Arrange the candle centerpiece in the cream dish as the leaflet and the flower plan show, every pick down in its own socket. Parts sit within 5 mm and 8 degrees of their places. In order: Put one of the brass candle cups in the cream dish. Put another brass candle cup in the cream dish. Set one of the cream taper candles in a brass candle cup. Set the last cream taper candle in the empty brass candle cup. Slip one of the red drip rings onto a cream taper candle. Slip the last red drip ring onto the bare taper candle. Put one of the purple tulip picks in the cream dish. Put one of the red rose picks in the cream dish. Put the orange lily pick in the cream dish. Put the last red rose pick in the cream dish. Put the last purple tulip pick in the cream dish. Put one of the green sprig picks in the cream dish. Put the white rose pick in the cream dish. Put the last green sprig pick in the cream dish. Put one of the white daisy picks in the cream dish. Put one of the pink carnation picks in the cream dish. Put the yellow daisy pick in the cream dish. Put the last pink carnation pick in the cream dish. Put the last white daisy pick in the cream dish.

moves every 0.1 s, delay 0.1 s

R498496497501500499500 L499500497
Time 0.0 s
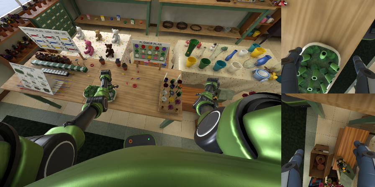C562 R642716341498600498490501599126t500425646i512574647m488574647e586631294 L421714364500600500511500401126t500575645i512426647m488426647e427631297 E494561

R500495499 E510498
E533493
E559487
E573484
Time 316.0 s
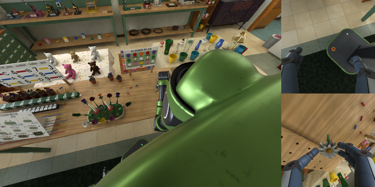C558 R542689381481591536419465547048t500467645i512532646m488533647e529656285 L430775212506589545598503482126t500575645i512426647m488426647e456656203 E458557

R439493466509508516500
R440491466508508517500
R440489465507509517500
R440487466506509517500
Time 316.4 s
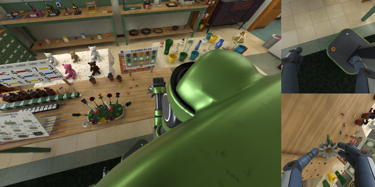C558 R521686370470582548432446549048t500467645i512532646m488533647e528656268 L430775212506589545598503482126t500575645i512426647m488426647e456656203 E458557

R440485466504509517500
R440484466503510516500
R440484466501510516500
R441485465499510515500
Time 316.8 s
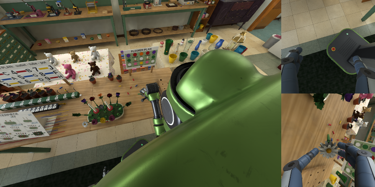C558 R500680360462573557449432553048t500467645i512532646m488533647e531655256 L431775212506589545598503482126t500575645i512426647m488426647e456656203 E458557

R442486462496510514500
R444491458494511513500
R447496453492512511500
R452503448490512509500
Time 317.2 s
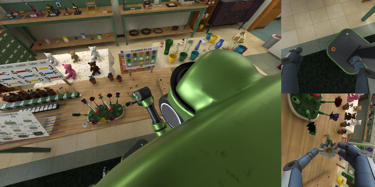C558 R481675347459569559468428562048t500467645i512532646m488533647e539654252 L431775212506589545598503482126t500575645i512426647m488426647e456656203 E458557

R456509444488512506500
R460517442486512505500
R464525442485513503500
R467532445485514502500
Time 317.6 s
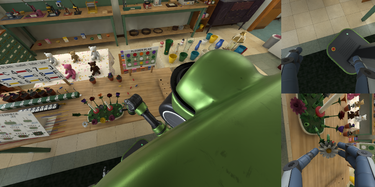C558 R466678330462574555483436575048t500467645i512532646m488533647e547653256 L430775212506589545598503482126t500575645i512426647m488426647e456656203 E458557

R468538450486514500500
R471540461488512500500
R476538475490509500500
R483530487493506500500
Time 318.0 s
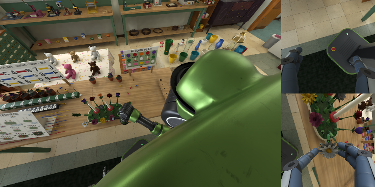C558 R456690314470582549496447585048t500467645i512532646m488533647e549654262 L430775212506589545598503482126t500575645i512426647m488426647e456656203 E458557

R490518494
hold
hold
hold
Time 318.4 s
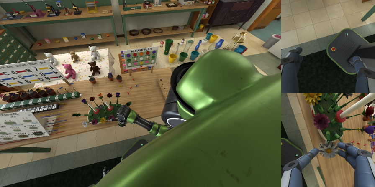C558 R453696313472584546499452587048t500467645i512532646m488533647e546654264 L431775212506589545598503482126t500575645i512426647m488426647e456656203 E458557

hold
R500501498
hold
R499502498
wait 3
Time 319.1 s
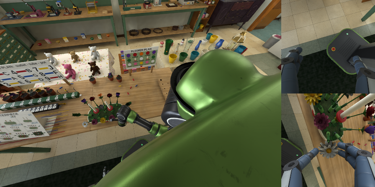C558 R453697313472584546499452588048t500467645i512532646m488533647e546654264 L431775212506589545598503482126t500575645i512426647m488426647e456656203 E458557

hold
R499502498501501499500
R498504499501501498500
R497506500500502497500
R496506501500502497500
R496506501
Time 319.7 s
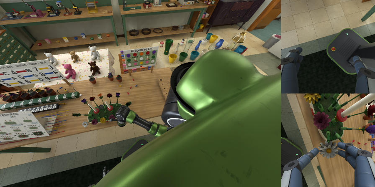C558 R452698313475585547499451587048t500467645i512532646m488533647e545655265 L431775212506589545598503482126t500575645i512426647m488426647e456656203 E458557

R496507501
R497507501
R497507501
R497506501
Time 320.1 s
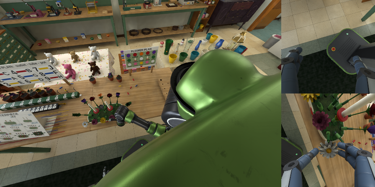C558 R451700314476585547500451587048t500467645i512532646m488533647e543655266 L431775212506589545598503482126t500575645i512426647m488426647e456656203 E458557

R497506501
R497506501
R497506501
R497507501i500496500m500495499
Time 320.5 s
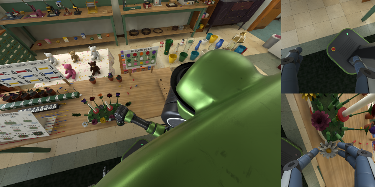C558 R450702315476585547500451587048t500467645i512532646m488533647e542655266 L431775212506589545598503482126t500575645i512426647m488426647e456656203 E458557

R497506502
R497506502
R497506501
R497507501
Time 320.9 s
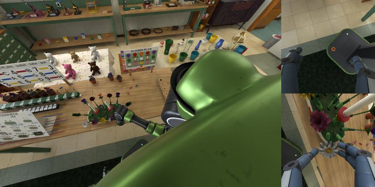C558 R449704317476585547500451587048t500467645i512532647m488533647e541655266 L431775212506589545598503482126t500575645i512426647m488426647e456656203 E458557

R497506501
R498505500
R499503499
hold
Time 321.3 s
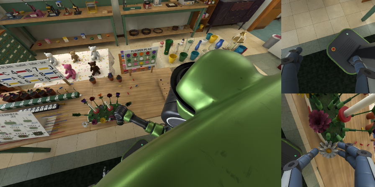C558 R449706317476585547500451587048t500467645i512532647m488533647e540656267 L431775212506589545598503482126t500575645i512426647m488426647e456656203 E458557

hold
Rt500504499i500497499m500496499
Rt500501500i500499500m500499500
Rt500499500i500501500m500501500
Rt500498500i500502500m500502500
Rt500497500i500504500m500504500
Rt500496500i500505500m500505500
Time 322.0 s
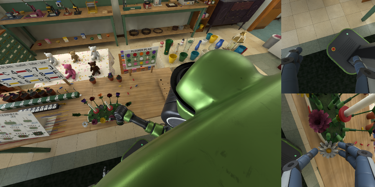C558 R449706317476585547500451587052t500465645i512534647m488534647e540656267 L431775212506589545598503482126t500575645i512426647m488426647e456656203 E458557

Rt500496500i500505500
Rt500497500
Rt500498500
hold
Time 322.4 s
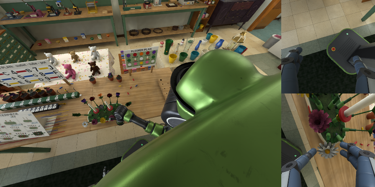C558 R449706317476585547500451587060t500461645i512538647m488538647e540656267 L431775212506589545598503482126t500575645i512426647m488426647e456656203 E458557

R500498497
R506489492
R514477485
R526465480
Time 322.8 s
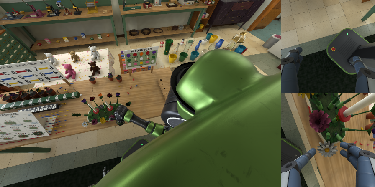C558 R450704316476585547500451587061t500460645i512539647m488538647e541655266 L431775212506589545598503482126t500575645i512426647m488426647e456656203 E458557

R536458477
R544457477
R545459479
R540465482500500499500
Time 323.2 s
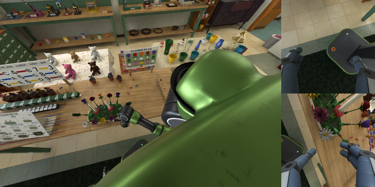C558 R462690310476585547500451587061t500460645i512539647m488539647e551653262 L431775212506589545598503482126t500575645i512426647m488426647e456656203 E458557

R532473486
R519484490
R509493494
hold
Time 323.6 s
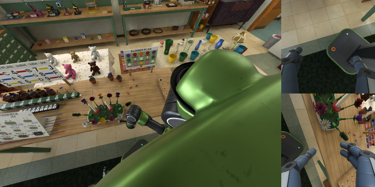C558 R472681306476585547499452588061t500460645i512539647m488539647e560649258 L430775213506589545598503482126t500575645i512426647m488426647e456656203 E458557

hold
hold
hold
hold
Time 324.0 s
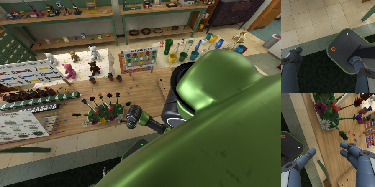C558 R473680306476585547499452587061t500460645i512539647m488539647e561649257 L430775212506589545598503482126t500575645i512426647m488426647e456656203 E458557

hold
hold
hold
hold
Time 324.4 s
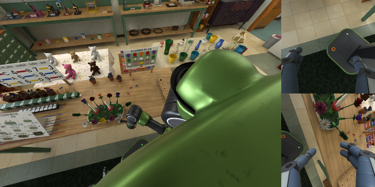C558 R473680306476585547499452587061t500460645i512539647m488539647e561649258 L430775212506589545598503482126t500575645i512426647m488426647e456656203 E458557

done
